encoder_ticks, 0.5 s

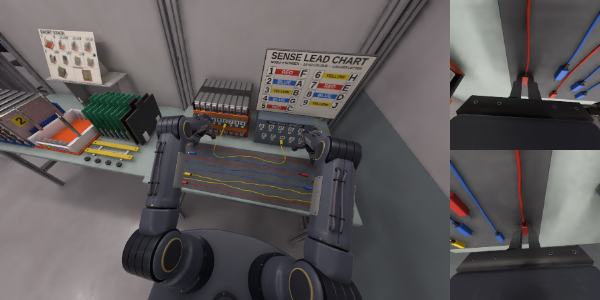R joints 0 68 -22 53 -34 58 100, 636 -392 15, 0 -48 -88, 100 0 0, 12. L joints 0 67 -11 56 -45 62 109, 634 349 15, 0 49 -87, -100 0 0, 12. Torso joints 531. Base. Camera 50 15 718, 63 13 -77, 20 -98 0
2048,2819,1797,2654,1664,2708,3190,12,2054,2810,1925,2680,1532,2756,3293,12,531,0,0,2048

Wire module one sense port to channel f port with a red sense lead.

2012,2765,1795,2699,1654,2714,3167,0,2036,2744,1928,2719,1529,2765,3245,0,531,0,0,2048
